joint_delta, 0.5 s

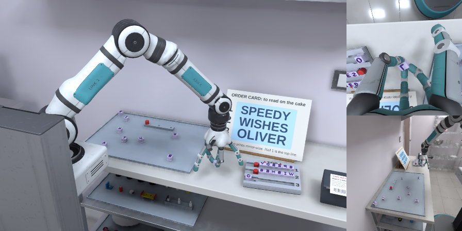R joints 49 39 97 1 44 -82, 432 -418 68, 0 1 -100, 84 55 1, 18, tips 0 -17 146, 89 -29 145, 9 14 146, -10 15 146, -90 -29 144. Torso joints 750. Base. Camera -716 -707 860, 83 34 -45, 37 -93 -2

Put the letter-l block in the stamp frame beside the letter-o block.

R556591344494559669485t500512493i500500500m496490495r505489494l501500501 B500500500
